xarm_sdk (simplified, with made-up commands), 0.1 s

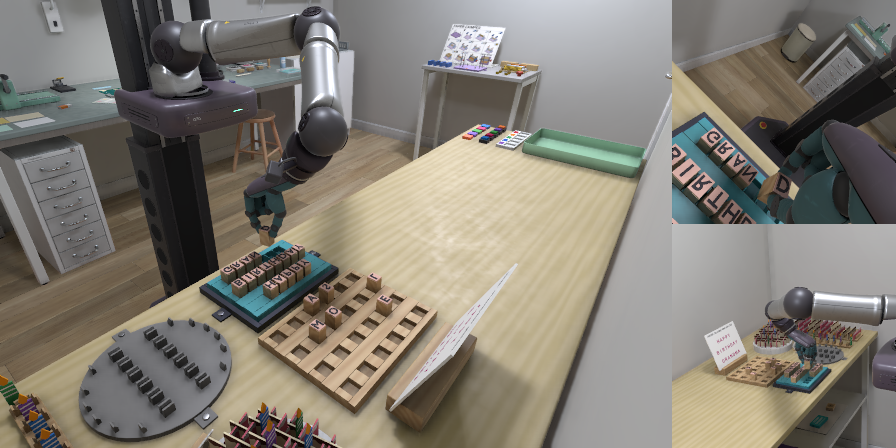R 500 -120 97, 0 0 -100, -97 -25 0, 5, tips 15 34 124, 15 63 125, 7 45 62, -10 42 56, -22 41 51. Camera 1024 -537 503, -55 66 -51, 76 65 2
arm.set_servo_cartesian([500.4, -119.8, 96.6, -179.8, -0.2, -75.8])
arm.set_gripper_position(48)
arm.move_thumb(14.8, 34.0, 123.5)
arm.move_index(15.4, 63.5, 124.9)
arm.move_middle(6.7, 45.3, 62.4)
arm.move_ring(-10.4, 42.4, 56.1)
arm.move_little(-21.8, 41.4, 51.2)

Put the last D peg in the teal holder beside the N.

arm.set_servo_cartesian([489.9, -123.3, 92.1, -180.2, 0.1, -86.8])
arm.set_gripper_position(0)
arm.move_thumb(19.9, 70.0, 104.3)
arm.move_index(23.2, 25.4, 103.9)
arm.move_middle(6.7, 44.5, 63.0)
arm.move_ring(-10.6, 42.7, 55.7)
arm.move_little(-21.1, 40.5, 52.0)
